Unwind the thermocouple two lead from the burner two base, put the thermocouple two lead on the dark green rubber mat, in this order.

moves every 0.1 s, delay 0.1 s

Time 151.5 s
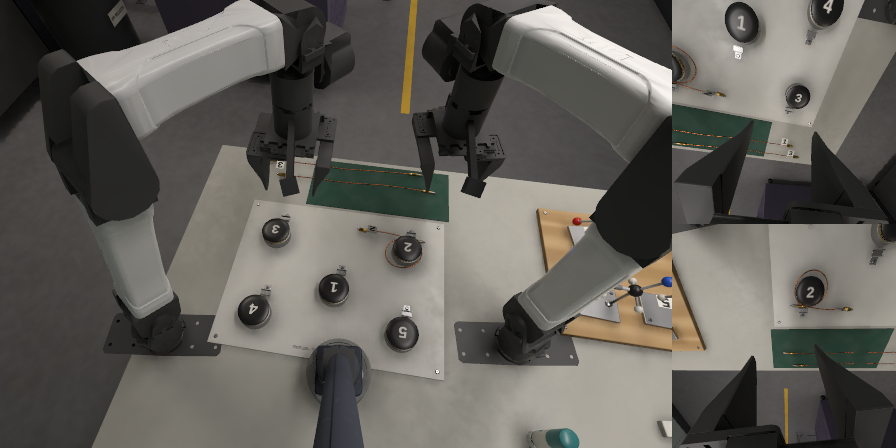C558 R548621343499600498400499501075 L484621339500600498400500504075

hold
R498502500500497500500 L494500500
R495504500500493500493 L485500500
R488509500500485501500 L476500500
R480515500500476501495 L469499500
R474522500500468501500 L466496501
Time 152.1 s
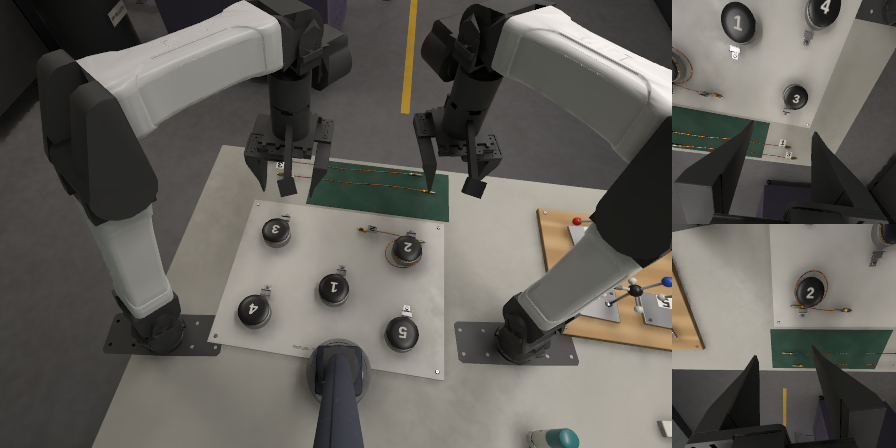C558 R548621343499600498400499497068 L482621339499600497400499503075

R470527500499463501495 L467496501
R469530501499460501500 L467497501
R469530502500459502494 L468499501
R468530502500458502500 L468499501
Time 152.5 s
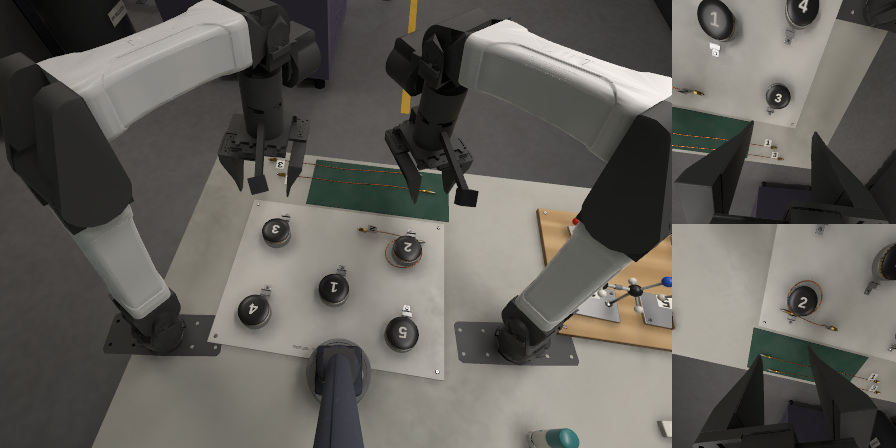C558 R540626342499600498405499468058 L472621340499600497400499501075

R469529502500458502495 L469499501
R468529501500458502500 L468499501
R468529502500458503496 L468499501
R467530502500459503500 L468499500
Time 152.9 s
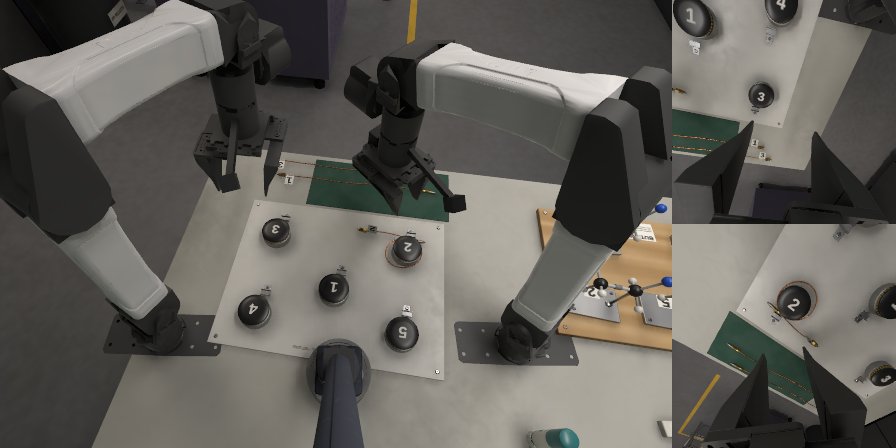C558 R531633341499600498424498435047 L463621340499600497400499501075

R466532502500461503497 L468500500
R468534502499466502500 L468500500
R471533503499473502500 L468500500
R478528504500481502500 L473500500
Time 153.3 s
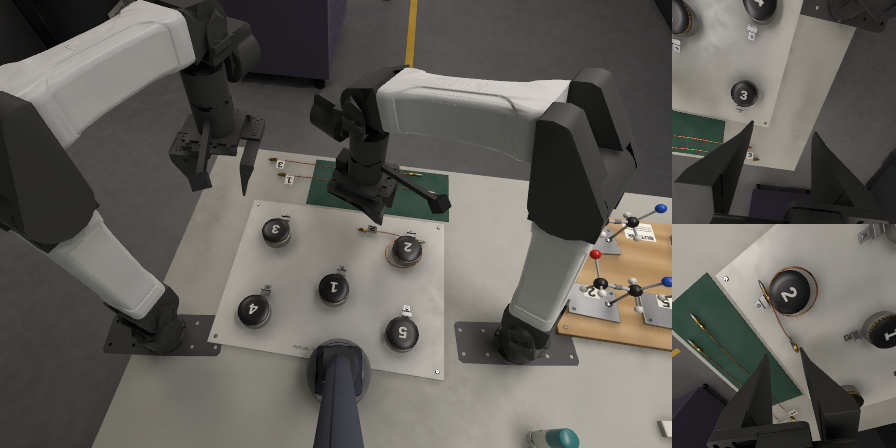C558 R522640341499600497452497412040 L454621340500600497400500501075

R484520504500488502500 L482500499
R490513504 L490500499
R494509502
R496508500499497501500
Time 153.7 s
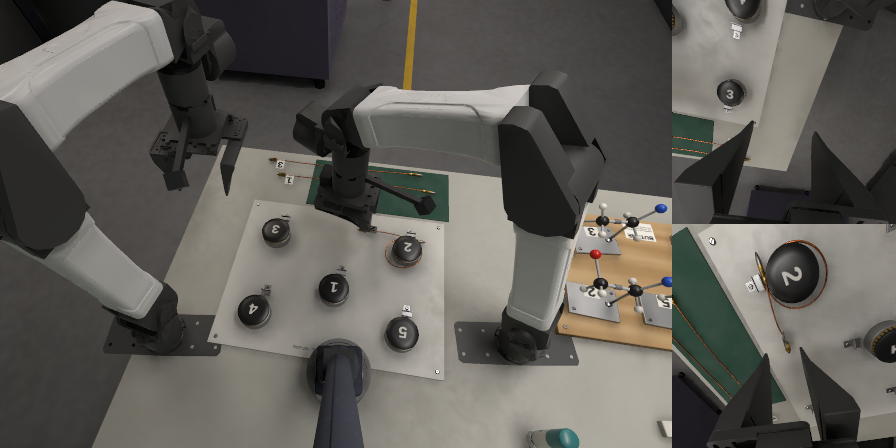C558 R517646341498600497465497406040 L447621340500600497400500502075

hold
R498507499499498500497
R498509498498498500500
R498512497497497500497
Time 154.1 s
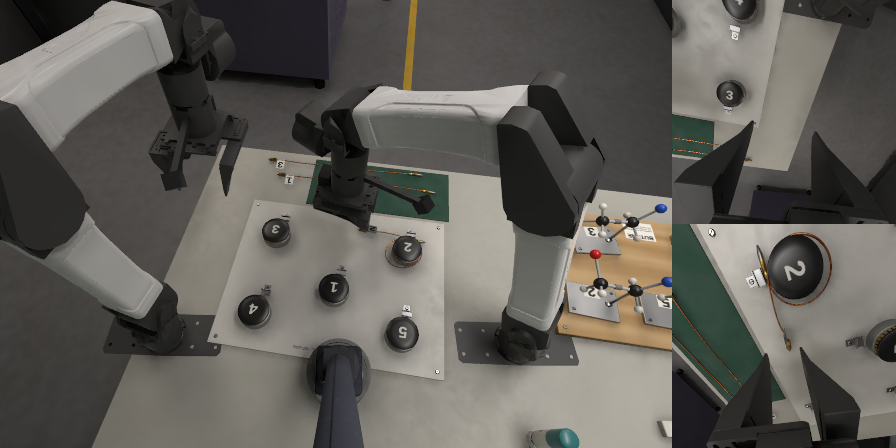C558 R516646342497600498467497406037 L447621340500600497400500503075

R496518496
R496525494496496499500
R496530494496496499500
R496531494496496499500
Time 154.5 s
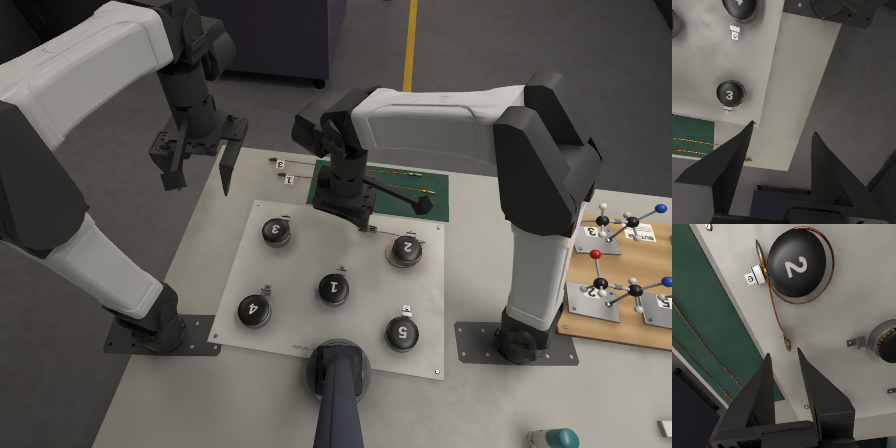C558 R516648342496600497467496406034 L447621340500600497400500503075

R496527495
R496522497
R496517497
hold
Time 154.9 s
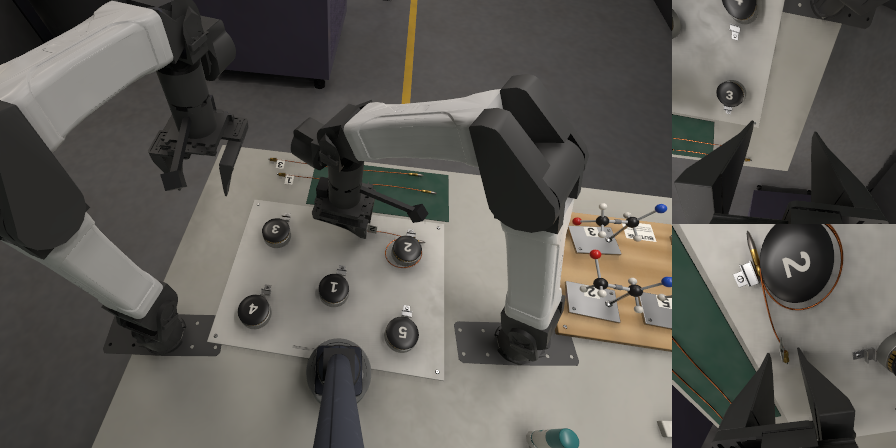C558 R515655341498600495469495405034 L447621340500600497400500503075

R498511497498498500466
hold
R498511498499498500500
hold
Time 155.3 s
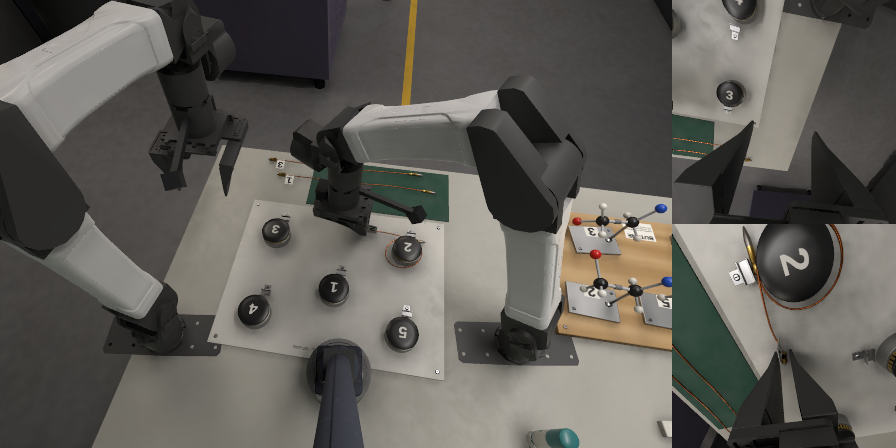C558 R515655341497600495470494405008 L447621340500600497400500503075

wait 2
R500507499
R501503500
R503495502
R504485503
R505475504
R504464505
R503456506
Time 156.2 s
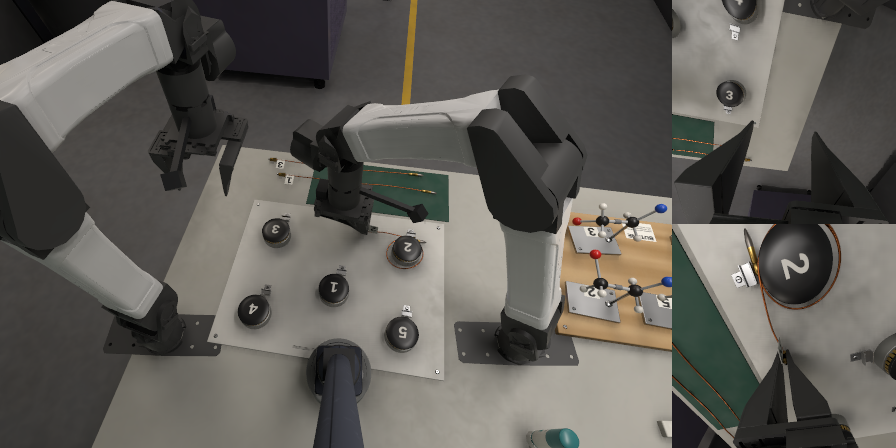C558 R516654341499600494470493405008 L447621340500600497400500503075

R504451504
R504453502
R504460501
R504471499
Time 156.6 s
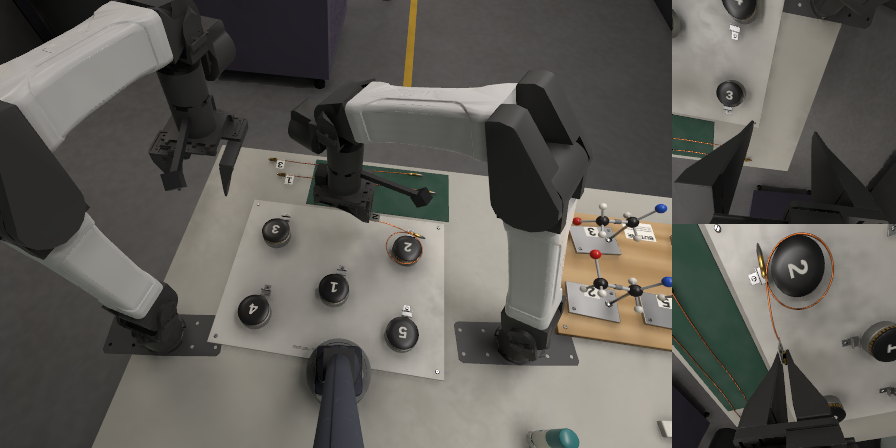C558 R516644343498600494471494405008 L447621340500600497400500503075

hold
hold
hold
hold
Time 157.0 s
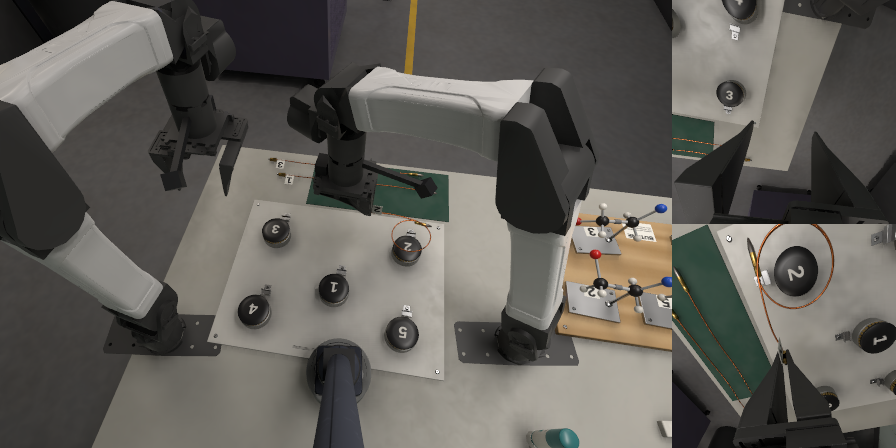C558 R517639342499600493471493405008 L447621340500600497400500503075

R500490502
hold
hold
hold
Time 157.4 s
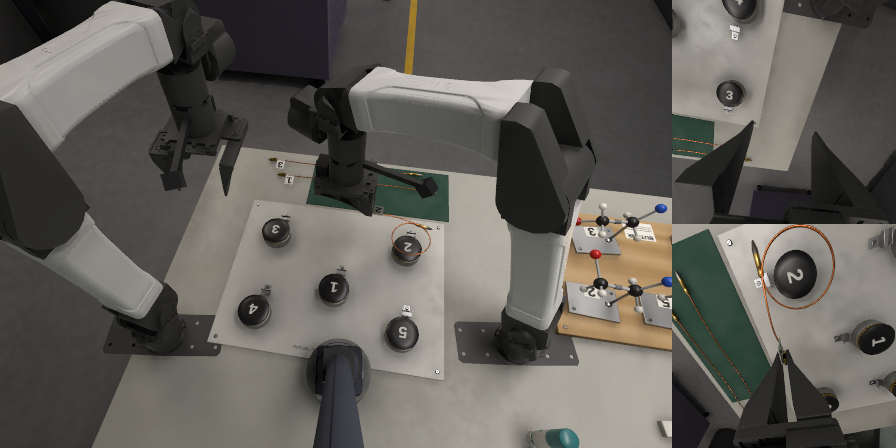C558 R517639342500600493471493405008 L447621340500600497400500503075

hold
R496491508502496503500
R492492514502492503500
R485493524501486503500
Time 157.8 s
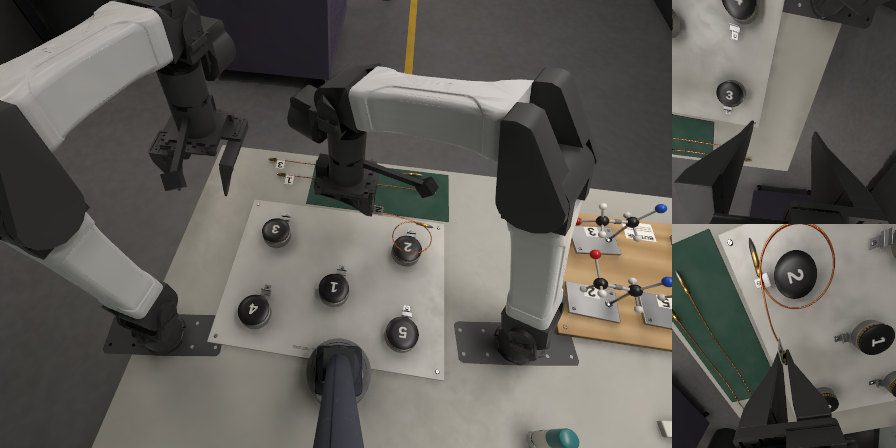C558 R517639342500600493472493404008 L447621340500600497400500503075

R479498534501479502500
R478508540499474500500
R480518542498471498500
R484525542498469497500
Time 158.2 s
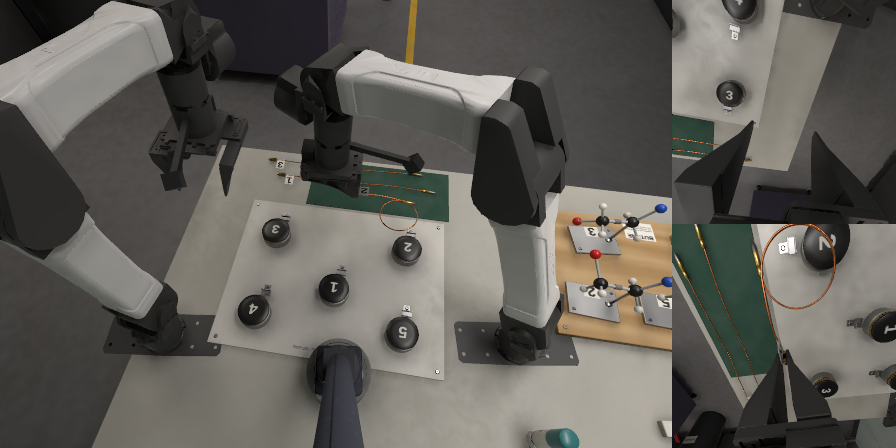C558 R509637352496600496488496401008 L447621340500600497400500503075

R487531541498469497500
R490538537498472497500
R493542530498476497500
R497543521
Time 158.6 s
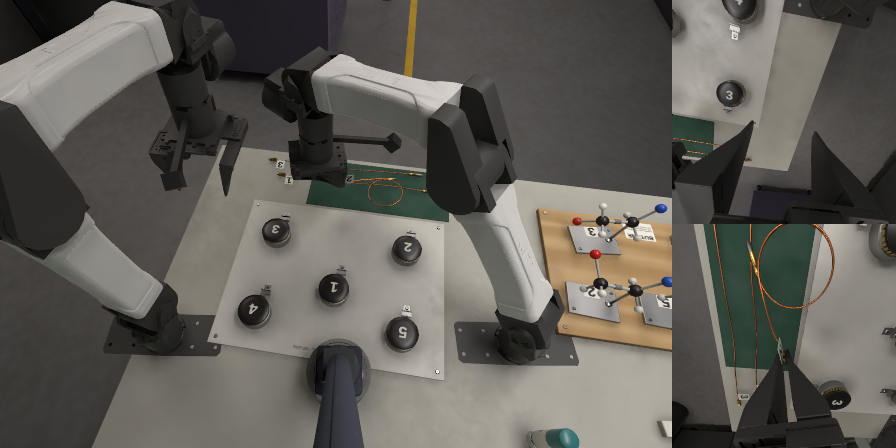C558 R504645363498600494513494401008 L447621340500600497400500503075

R498540515500488498500
R498532511
R500526508
hold
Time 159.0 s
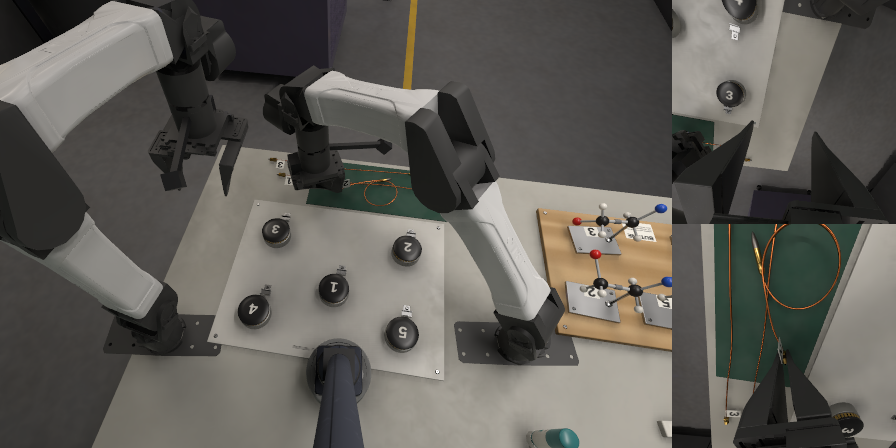C558 R503654366500600493524493403008 L447621340500600497400500503075

hold
hold
hold
hold
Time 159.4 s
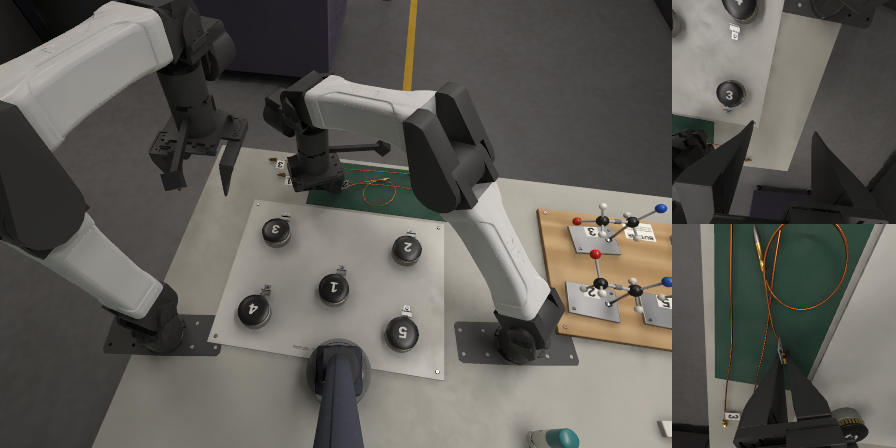C558 R502656367499600494525494403008 L447621340500600497400500503075

hold
hold
hold
hold
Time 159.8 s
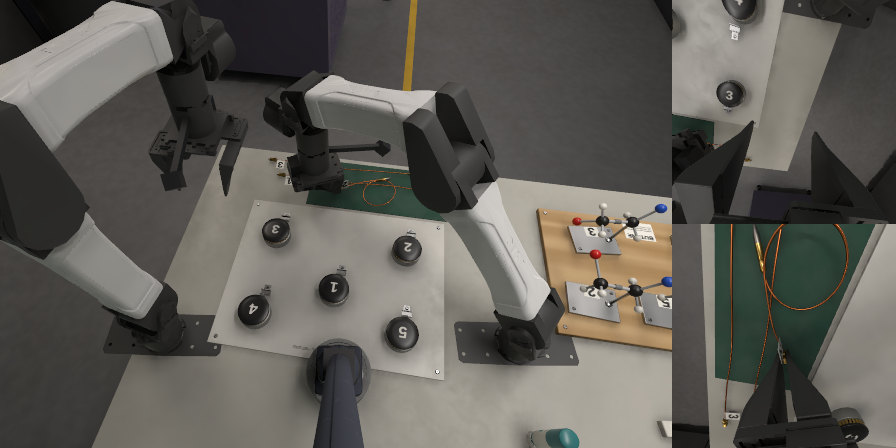C558 R502656367499600494525495403008 L447621340500600497400500503075

R505512502499499498513
hold
hold
hold
R504509504
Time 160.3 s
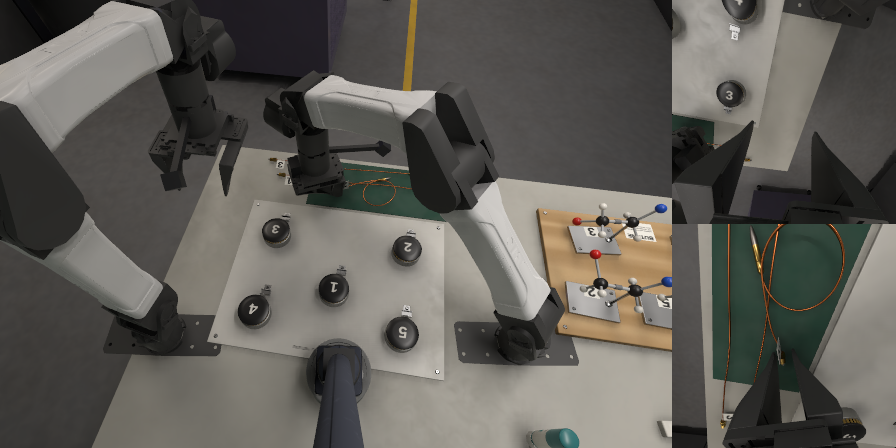C558 R503656366500600493525493403020 L447621340500600497400500503075

R504505504
R504496504500500498503
R504483503
R505468501501500499513
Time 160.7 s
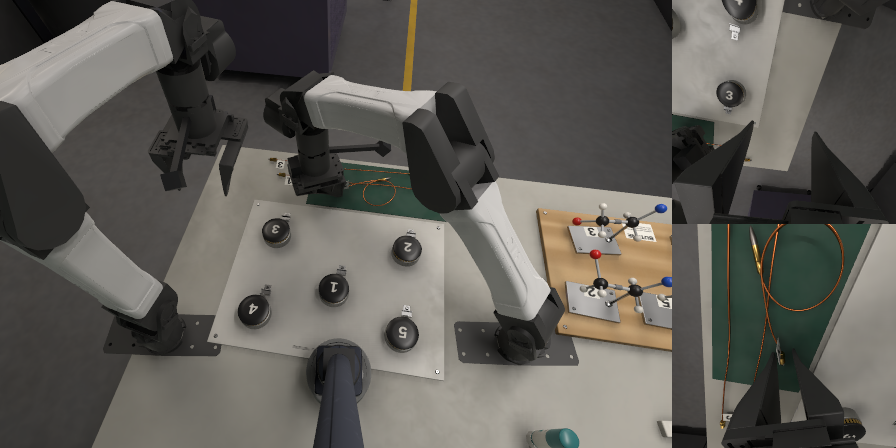C558 R503656366500600493525493403023 L447621340500600497400500503075

R507455497
R511447491502500500517
R514438486505500502500
R513433486508500505507
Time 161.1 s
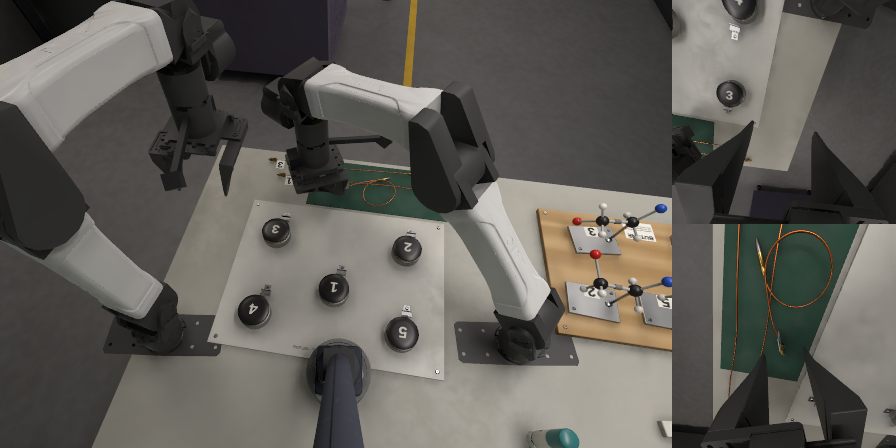C558 R503649366500600492525492404053 L447621340500600497400500503075

R511438488510500507500
R510456488
R507478490
hold
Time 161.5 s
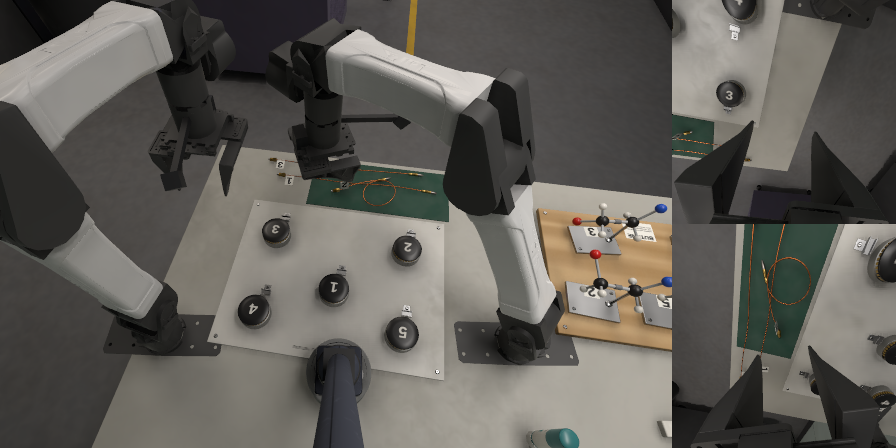C558 R506631363493600500526502403060 L447621340500600497400500503075

hold
hold
hold
hold
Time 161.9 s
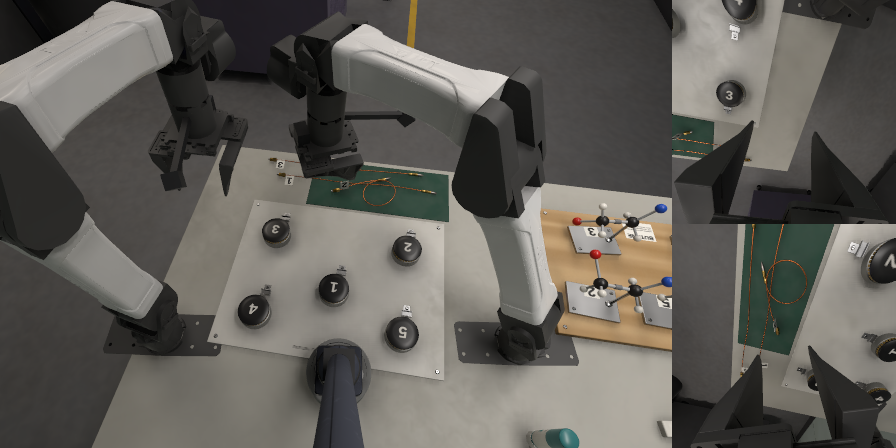C558 R506630362493600501526503403060 L447621340500600497400500503075

R503499497
hold
hold
hold
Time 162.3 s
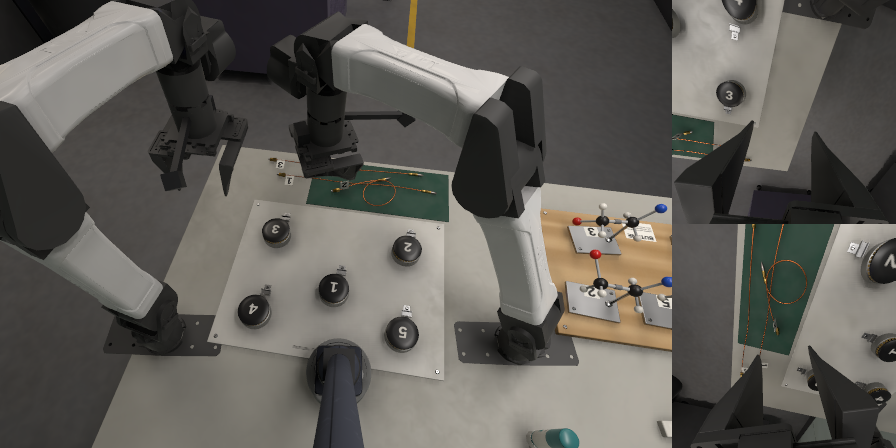C558 R506630362493600501526503403060 L447621340500600497400500503075

hold
hold
hold
hold
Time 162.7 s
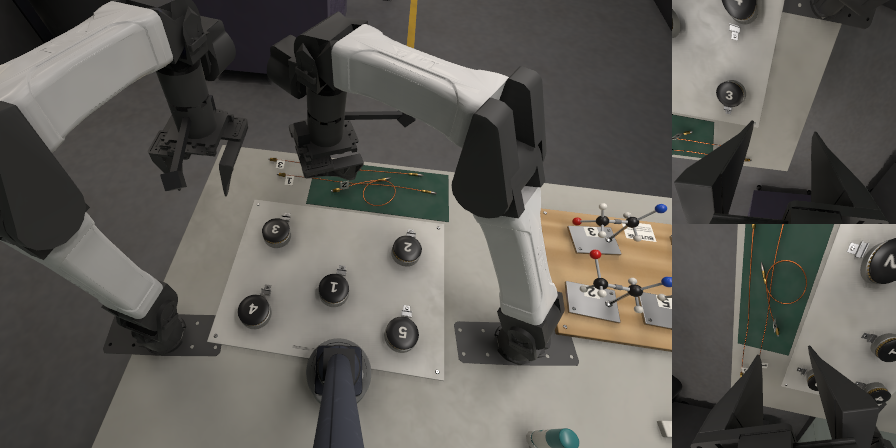C558 R506630362493600501526503403060 L447621340500600497400500503075

done
